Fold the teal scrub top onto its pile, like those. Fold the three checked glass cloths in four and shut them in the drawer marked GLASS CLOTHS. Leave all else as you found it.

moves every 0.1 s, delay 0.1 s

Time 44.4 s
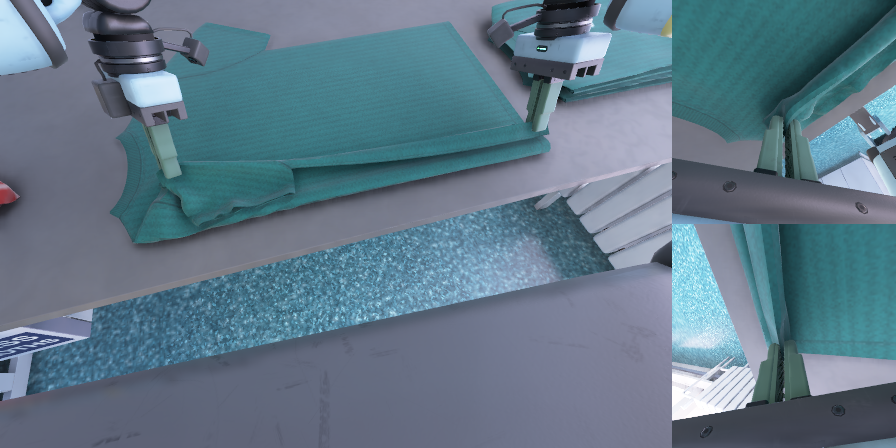C563 R584589345512588454478548585004e615529303 L444583319499589454571468437005e401524281 E488563

R498506507495500498500 L495516516497500499500
R498506507495500498500 L495516516496500500500
R498506506496500499500 L496515515497500500500
R499504504497500499500 L498509509498500500500
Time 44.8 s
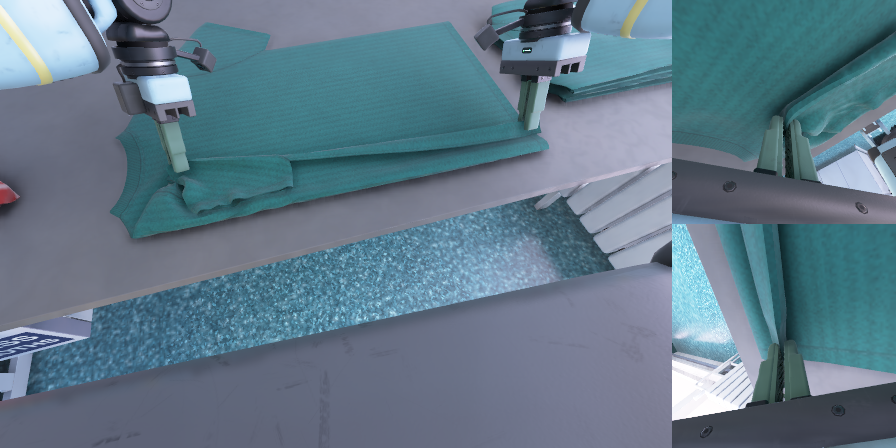C563 R583592348514583446479556580004e606532308 L442591327500586448570463439005e410532286 E488563

hold
L500500500
L500500500501500500500
hold
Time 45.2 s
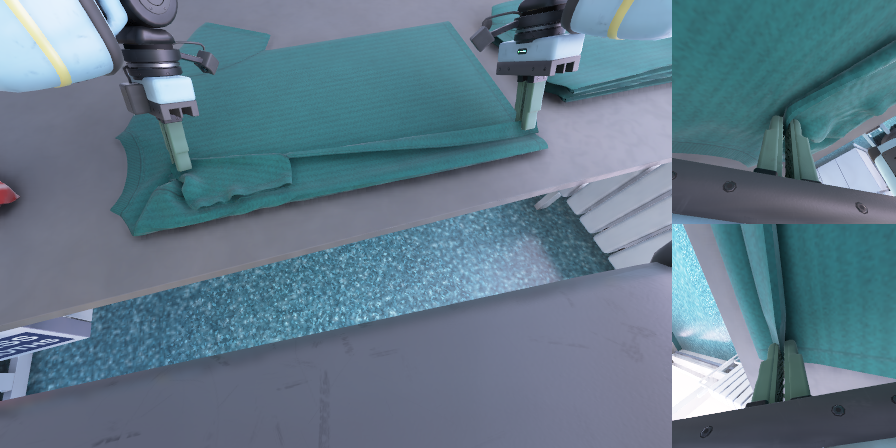C563 R583592348514582445480557580004e605533309 L442592328500586448570463439005e411532287 E488563

hold
R500500500500500500510e500496500 L500500500500500500504
R500499501500500500513e499494500 L500500501500500500513
Re498495501 L499499501
